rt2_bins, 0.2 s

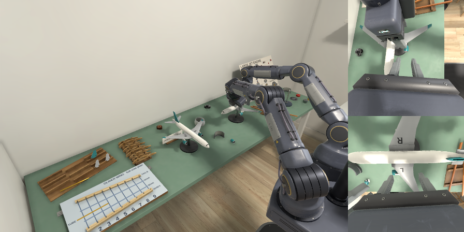R 617 -308 132, -10 2 -100, 0 -100 -2, 70. L 604 -210 162, 10 -53 -84, -98 7 -17, 29. Base. Camera -43 858 848, 65 -55 -53, -65 -76 -1

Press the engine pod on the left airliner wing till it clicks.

0 129 130 128 126 129 128 94 128 128 128 128 128 128 188 128 128 128
